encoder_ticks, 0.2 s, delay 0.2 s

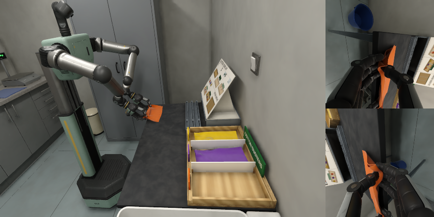R joints 75 16 -132 104 -31 -72 -20, 518 -72 19, 75 1 -66, -66 -1 -75, 0, tips 0 -9 145, 23 -2 144, 0 9 148, -23 -3 144. L joints 77 17 -134 105 -34 -72 -15, 518 94 20, 75 2 -66, 66 1 75, 1, tips 0 10 145, 23 0 145, 0 -8 147, -23 -2 146. Torso joints 870. Base. Camera 877 -1228 682, -16 88 -45, 99 13 -11
2906,2234,550,3234,1692,1233,1819,0,0,-9,145,23,-2,144,0,9,148,-23,-3,144,2925,2241,526,3247,1661,1233,1878,1,0,10,145,23,0,145,0,-8,147,-23,-2,146,870,0,0,2048

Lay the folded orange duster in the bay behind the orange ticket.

2901,2279,631,3258,1608,1270,1811,0,0,6,138,23,-2,144,0,-5,143,-23,-5,143,2920,2287,604,3274,1582,1268,1871,0,0,-2,140,23,3,145,0,0,144,-23,1,145,870,0,0,2048
